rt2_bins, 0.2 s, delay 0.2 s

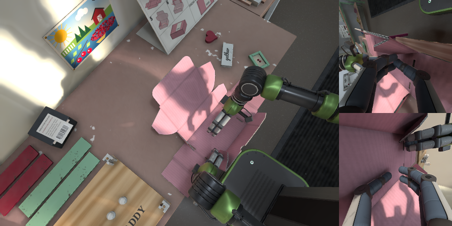R 448 3 31, 6 84 -55, 2 55 84, 15, tips 0 -17 146, 12 15 146, -12 16 147. L 393 80 35, 5 -77 -63, 15 63 -76, 0, tips 0 4 144, 12 -4 146, -12 -5 146. Base. Camera 440 243 826, 22 -23 -95, -79 -61 -3

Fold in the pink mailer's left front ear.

0 128 128 128 128 128 128 211 128 128 128 128 128 128 128 128 128 129 129 128 128 128 128 255 128 128 128 128 128 128 128 128 128 128 128 128
